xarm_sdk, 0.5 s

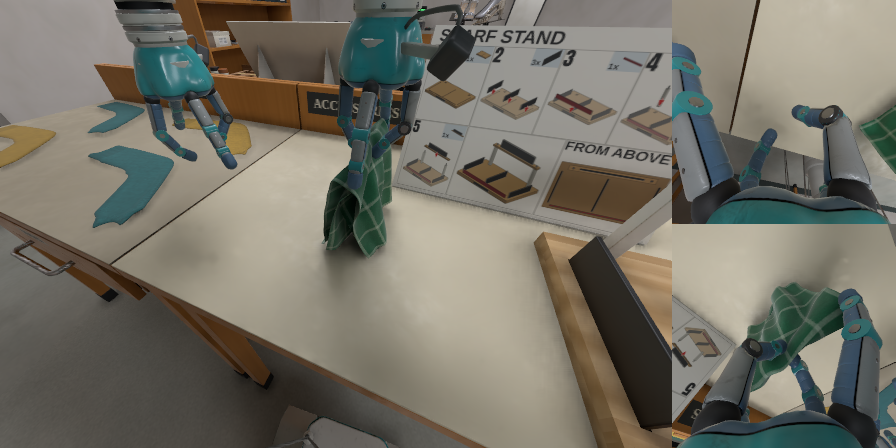R 434 54 152, 1 -1 -100, 8 100 -1, 0, tips 0 -4 121, 75 0 122, 0 9 121, -75 0 122. L 421 311 127, 0 -1 -100, 87 -48 0, 28, tips 0 21 123, 96 0 108, 0 -21 123, -93 0 111. Base. Head 16 43. Camera 156 23 278, 70 20 -68, 28 -96 0
right.set_servo_cartesian([434.1, 54.5, 152.0, -179.4, 0.7, 175.5])
right.set_gripper_position(0)
right.move_thumb(0.0, -4.5, 120.9)
right.move_index(75.2, 0.0, 121.8)
right.move_middle(0.0, 8.5, 120.5)
right.move_ring(-74.9, 0.0, 121.7)
left.set_servo_cartesian([421.3, 310.5, 127.3, -180.0, 0.4, 61.0])
left.set_gripper_position(189)
left.move_thumb(0.0, 20.8, 123.3)
left.move_index(96.5, 0.0, 108.1)
left.move_middle(0.0, -20.6, 123.4)
left.move_ring(-93.2, 0.0, 111.2)
base.move(0.0, 0.0, 0.0)
head.move(16.0, 42.9)

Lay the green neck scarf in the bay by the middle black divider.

right.set_servo_cartesian([395.0, 18.1, 243.2, -179.2, 0.5, 174.6])
right.move_thumb(0.0, 21.9, 97.3)
right.move_index(74.9, 0.0, 121.9)
right.move_middle(0.0, -27.8, 83.9)
right.move_ring(-75.4, 0.0, 121.6)
left.set_servo_cartesian([421.2, 310.4, 127.2, -179.9, 0.4, 61.0])
left.move_thumb(0.0, 20.6, 123.2)
left.move_index(96.6, 0.0, 108.0)
left.move_middle(0.0, -20.5, 123.4)
left.move_ring(-96.0, 0.0, 107.9)
base.move(-0.1, 0.0, 0.0)
head.move(15.8, 42.8)
